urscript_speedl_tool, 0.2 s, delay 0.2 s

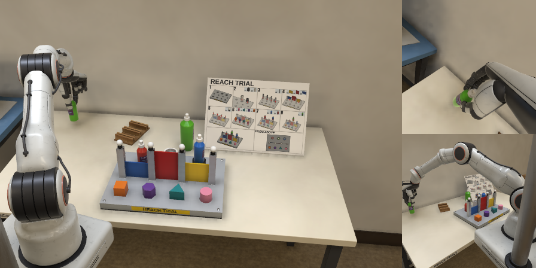R -556 861 1514, 0 100 1, -9 -1 100, 30, tips 21 39 176, 34 90 178, 9 90 178, -14 59 81, -31 58 73. Base. Camera 1736, 1 56 83, 100 -2 0

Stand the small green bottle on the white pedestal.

speedl(in_tool([-0.182, -0.154, -0.050, 0.00, 0.00, 0.00]), a=5)
rq_move(227)
set_thumb([0.000, 0.000, 0.000])
set_index([0.000, 0.000, 0.000])
set_middle([0.000, 0.000, 0.000])
set_ring([-0.004, 0.006, 0.000])
set_little([0.000, 0.000, 0.000])
set_base([0.000, 0.000, 0.00])
